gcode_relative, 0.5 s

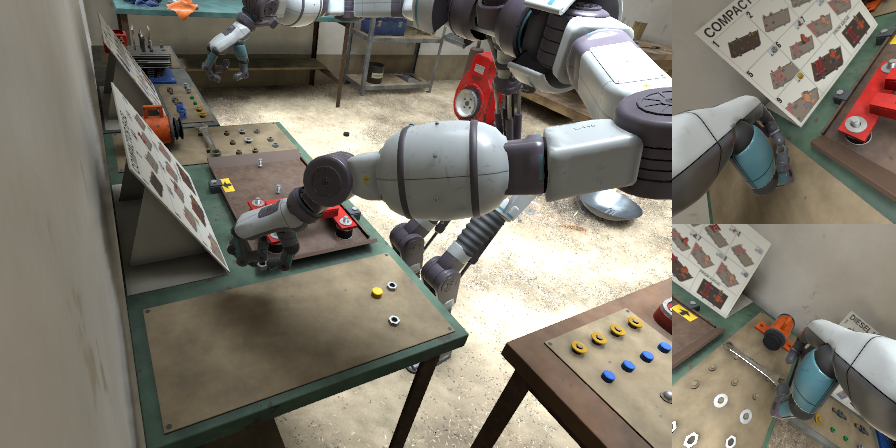R 646 -462 178, 0 0 -100, 100 9 0, 23, tips 24 28 133, 25 88 135, 9 54 93. L 774 266 59, 0 1 -100, -89 45 0, 5, tips 24 -39 133, 27 -74 135, 8 -55 81. Base. Camera 979 856 608, -42 -70 -57, -89 44 12

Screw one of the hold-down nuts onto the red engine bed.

T1 G91 G1 X0.0 Y0.0 Z0.0 A0.0 B0.0 C0.0 S22.8
T2 G91 G1 X-50.1 Y-71.0 Z12.1 A-0.4 B0.0 C-0.9 S0.0
